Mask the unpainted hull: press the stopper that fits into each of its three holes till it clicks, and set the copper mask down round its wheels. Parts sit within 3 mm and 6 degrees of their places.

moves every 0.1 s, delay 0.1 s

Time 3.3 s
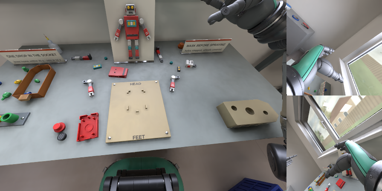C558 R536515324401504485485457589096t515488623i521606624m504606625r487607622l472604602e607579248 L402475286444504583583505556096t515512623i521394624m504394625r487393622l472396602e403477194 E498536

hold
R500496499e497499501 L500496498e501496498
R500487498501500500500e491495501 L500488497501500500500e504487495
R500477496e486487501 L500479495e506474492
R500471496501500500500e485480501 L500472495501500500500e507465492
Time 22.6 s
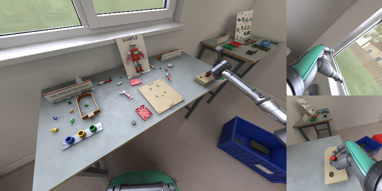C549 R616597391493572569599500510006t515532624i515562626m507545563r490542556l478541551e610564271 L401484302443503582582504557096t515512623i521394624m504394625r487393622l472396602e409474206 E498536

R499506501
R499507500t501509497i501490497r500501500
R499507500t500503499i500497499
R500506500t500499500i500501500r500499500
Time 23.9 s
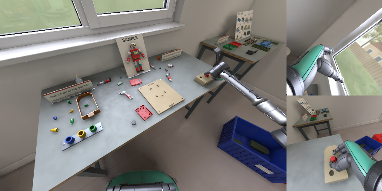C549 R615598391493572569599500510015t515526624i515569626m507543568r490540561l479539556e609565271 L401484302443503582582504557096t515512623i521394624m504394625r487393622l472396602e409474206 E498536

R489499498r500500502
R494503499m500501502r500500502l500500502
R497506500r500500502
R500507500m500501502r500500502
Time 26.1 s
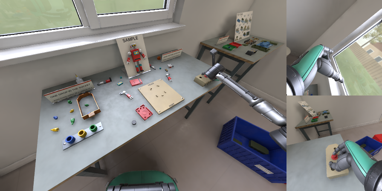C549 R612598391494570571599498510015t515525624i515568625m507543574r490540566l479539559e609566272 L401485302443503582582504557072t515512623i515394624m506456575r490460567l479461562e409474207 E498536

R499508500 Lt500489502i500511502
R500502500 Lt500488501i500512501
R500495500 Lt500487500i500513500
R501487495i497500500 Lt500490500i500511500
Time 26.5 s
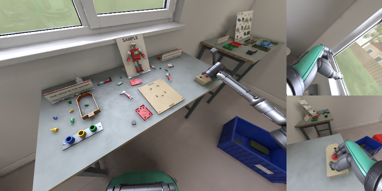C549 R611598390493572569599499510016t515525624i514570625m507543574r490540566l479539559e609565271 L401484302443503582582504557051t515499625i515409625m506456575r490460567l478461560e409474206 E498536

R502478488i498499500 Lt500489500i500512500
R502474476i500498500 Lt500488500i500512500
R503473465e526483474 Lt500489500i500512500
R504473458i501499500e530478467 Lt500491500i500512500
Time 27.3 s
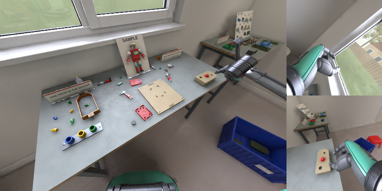C549 R613579366493572569600500510015t515525624i515569626m507543574r490540566l479539560e624553254 L401484302443503582582504557020t515478625i516430625m506456574r490460566l478461560e409474206 E498536

R503474455 Lt500492499i500506499m500501500
R503476459 Lt501480494i502516494m500500498r500499498l500500498
R503479465 Lt500501501i499496501m500499500r500500501l500499500
R502486476 Lt499507502m500500501r500500501l500500501
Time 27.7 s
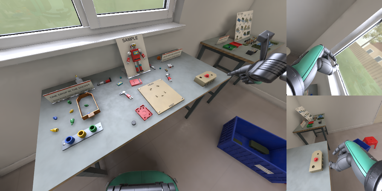C549 R615569349493572569599500510015t515525624i515569626m507543574r490540566l479539560e631534239 L401484302443503582582504557000t516462621i517446621m506457573r490460565l479461558e409474206 E498536

R501493488 Lt499512503
hold
hold
hold
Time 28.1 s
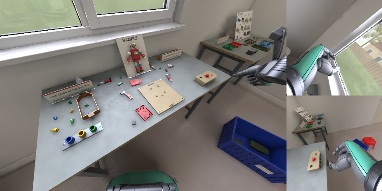C549 R615567344493572569599500510015t515525624i515569626m507543574r490540566l479539560e631525233 L401485302443503582582504557014t515474624i515432626m507457574r490460566l479461560e409474206 E498536

hold
R500500500
hold
L501499500501501499500
L503497499502502498500
L504493497503504497500e492508495
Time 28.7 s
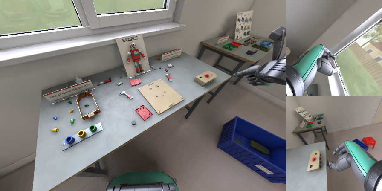C549 R615567344493572569599500510015t515525624i515569626m507543574r490540566l479539560e631525233 L401484302444503582583504556015t515474624i515432626m507457574r490460566l479461560e409474206 E498536

L506490495504505495500e488512493
L508487494505507493500e485515492
L510484492507509492500e483517491
L513480489508512492500e480521490
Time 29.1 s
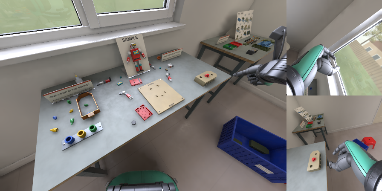C549 R615567344493572569599500510015t515525624i515569626m507543574r490540566l479539560e631524233 L404480300449502586586496551015t515474624i515432626m507457574r490460566l479461560e405478204 E498536

L514478486509514491500e477525491
L515480487510516489500e476528495
L517486494509520484500e474530501
L520500508506525478500
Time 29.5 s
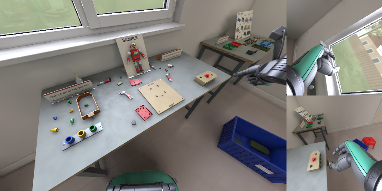C549 R615567344493572569599500510015t515525624i515569626m507543574r490540566l479539560e631525233 L410472296466497594592479533015t515474624i515432626m507457574r490460566l479461560e396487200 E498536

L526517526501531469500
L535535542496535458500
L545546548492538446500
L551546544490536435500
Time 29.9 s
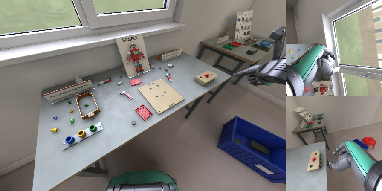C549 R615567344493572569599500510015t515525624i515569626m507543574r490540566l479539560e631525233 L422477304504499600581441496015t515474624i515432626m507457574r490460566l479461560e385499207 E498536

L551535535488532427500
L543518527486527420500
L527501524485521414500
L503489525482515410500
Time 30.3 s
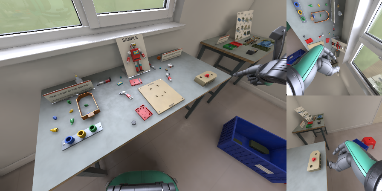C549 R615567344493572569599500510015t515525624i515569626m507543574r490540566l479539560e631525233 L443490319542488590492401490015t515474624i515432626m507457574r490460566l479461560e377516221 E498536

L473486530479509407500e497568514
L444492535477503405500e503568505
L423504536475499409500e507562496
L419514529477498418500e509550489
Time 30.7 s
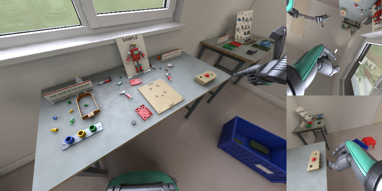C549 R615567344493572569599500510015t515525624i515569626m507543574r490540566l479539560e631524233 L435484330522466592404478515015t515474624i515432626m507457574r490460566l479461560e375541226 E498536

L426520520480497429500e509537485
L438524512481497439500e508527483
L448527507481497447500
L455533504481497452500
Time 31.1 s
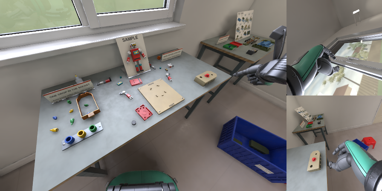C549 R615566344493572569599500510015t515525624i515569626m507543574r490540566l479539560e631524233 L404491339493488599432573504015t515474624i515432626m507457574r490460566l479461560e379557221 E498536

L460540502480497455500e506511481
L465547500479497457500e506510481
L471552498478498460500e506508481
L477556495477498462500e506506481
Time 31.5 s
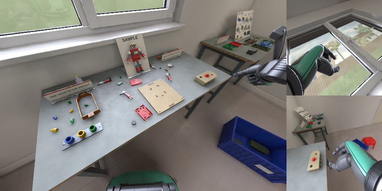C549 R615567344493572569599500510015t515525624i515569626m507543574r490540566l479539560e631525233 L387508340493521598489597478015t515474624i515432626m507457574r490460566l479461560e381561214 E498536

L481559492476498464500
L485563488476498465500
L489565485476497466500
L492565481476497468500
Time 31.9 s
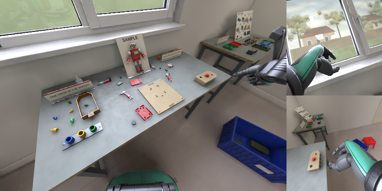C549 R615567344493572569599500510015t515525624i515569626m507543574r490540566l479539560e631525233 L380533336509550586537579450015t515474624i515432626m507457574r490460566l479461560e383563206 E498536

L495562478477497470500e507501481
L498557476478497473500e506499482
L500549476480497476500e506500483
L502541477483497479500e505498486
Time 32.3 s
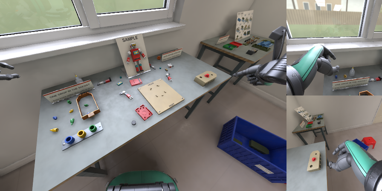C549 R615567344493572569599500510015t515525624i515569626m507543574r490540566l479539560e631525233 L379558327531566568565538434015t515474624i515432626m507457574r490460566l479461560e387565198 E498536

L503533479486498483500
L503526483489499487500
L503518487492499490500
L502510492495499494500
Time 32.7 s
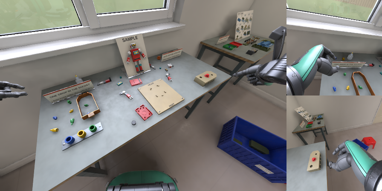C549 R615567344493572569599500510015t515525624i515569626m507543574r490540566l479539560e631525233 L380573318546569556572507431015t515474624i515432626m507457574r490460566l479461560e389565193 E498536

L501504496
hold
hold
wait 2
L491504509500502500500
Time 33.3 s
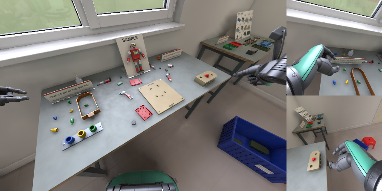C549 R615567344493572569599500510015t515525624i515569626m507543574r490540566l479539560e631525233 L381576316550568553573500432015t515474624i515432626m507457574r490460566l479461560e390565192 E498536

L482510519500503500500
L473516530500506499500
L468519535500509499500
L464520538500510500500
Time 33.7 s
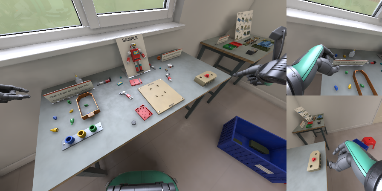C549 R615567344493572569599500510015t515525624i515569626m507543574r490540566l479539560e631525233 L375579323553568551570500428015t515474624i515432626m507457574r490460566l479461560e385563199 E498536

L465520537500510501500e481474548
L473515530500507501500e485472541
L483511521501505501500e490476531
L490510516500503500500
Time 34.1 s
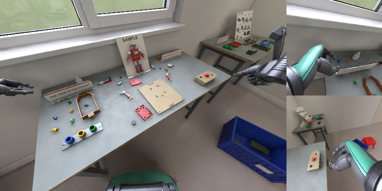C549 R615567344493572569599500510015t515525624i515569626m507543574r490540566l479539560e631525233 L363587336559568543559499419015t515474624i515432626m507457574r490460566l479461560e378553216 E498536

L490510514500503500500
L488510513500502501500
L494517517500503501500
L507528524500503500500
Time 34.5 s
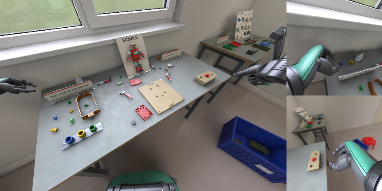C549 R615567344493572569599500510015t515525624i515569626m507543574r490540566l479539560e631525233 L358591342561568540555500417015t515474624i515432626m507457574r490460566l479461560e376549226 E498536

L518531527
L521527521
L516517512500500501500
L508508505
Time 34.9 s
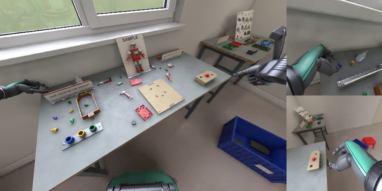C549 R615567344493572569599500510015t515525624i515569626m507543574r490540566l479539560e631525233 L363601351563568538553499415015t515474624i515432626m507457574r490460566l479461560e381560236 E498536

hold
hold
hold
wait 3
L504505503
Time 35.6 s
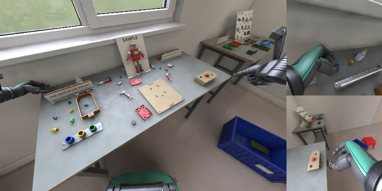C549 R615567344493572569599500510015t515525624i515569626m507543574r490540566l479539560e631525233 L365604353562568538553500415015t515474624i515432626m507457574r490460566l479461560e382561237 E498536

L507510507t500497500i500504500
L509514508i500503499
L508512507t501492498i501508498m500500498r500500498l500500498
L505508503t500499500i500501500m499500500r500499500l501500500
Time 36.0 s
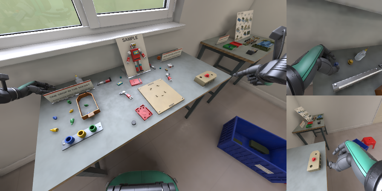C549 R615567344493572569599500510015t515525624i515569626m507543574r490540566l479539560e631525233 L367607355562568538552500415011t515472624i515435625m507457574r490460566l479461560e383563239 E498536

Lt500497500i500503500m500500499r500500499l500500499
Lt500495499i500506499m500500498r500500498l500499498
L500499500t500498500i500503500m500500501r500500501l500500501
Lt500498501i500502501
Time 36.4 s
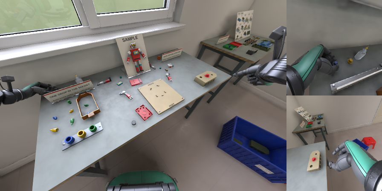C549 R615567344493572569599500510015t515525624i515569626m507543574r490540566l479539560e631525233 L369609356562568538553500415004t515467624i516440625m506457573r490460565l479461558e384564240 E498536

Lt500499500i500499500r500500501l500500501
Lt500494498i501506498m500500498r500500498l500500498
Lt501490496i502510496m500500497r500500497l501500497
Lm500500497r500500497l501499497
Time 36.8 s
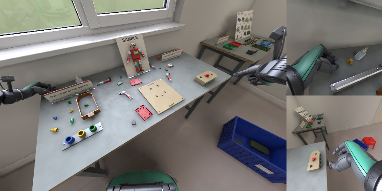C549 R615567344493572569599500510015t515525624i515569626m507543574r490540566l479539560e631525233 L369609356562568538553500415002t515466624i516441625m506457574r490460565l478461559e384564240 E498536

L500498500m500500497r500500497
L500488499m500500497r500500497l501500498
L502475498m500500497r500500497l500500498
L506460496t501492498m500500497r500500497l500500498
